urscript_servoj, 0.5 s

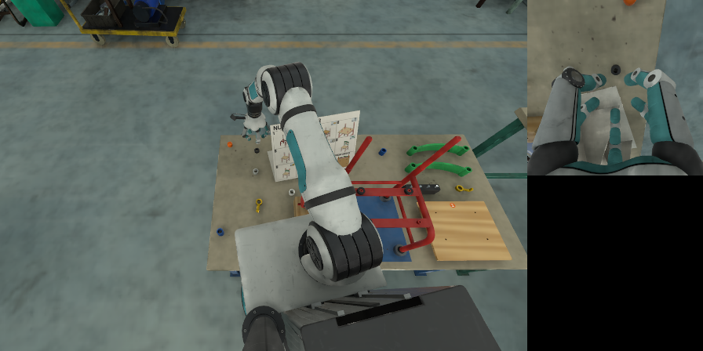R joints -6 68 70 0 42 76, 697 65 142, -1 0 -100, 34 -94 0, 55, tips 0 -36 147, 34 -11 147, 21 29 147, -21 29 147, -34 -11 147. Torso joints 806. Base. Head -12 62. Camera 7 174 1033, 46 -10 -88, -21 -98 0
servoj([-0.1007, 1.1824, 1.2302, 0.0020, 0.7358, 1.3252])
rq_move(166)
set_thumb([0.000, -0.036, 0.147])
set_index([0.034, -0.011, 0.147])
set_middle([0.021, 0.029, 0.147])
set_ring([-0.021, 0.029, 0.147])
set_little([-0.034, -0.011, 0.147])
set_torso([0.806])
set_base([0.000, 0.000, 0.0000])
set_head([-0.2104, 1.0817])

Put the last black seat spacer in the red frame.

servoj([-0.1041, 1.3727, 1.0913, -0.0044, 0.6755, 1.3599])
set_thumb([0.000, -0.035, 0.147])
set_ring([-0.021, 0.028, 0.147])
set_little([-0.033, -0.011, 0.147])
set_head([-0.2084, 1.0816])
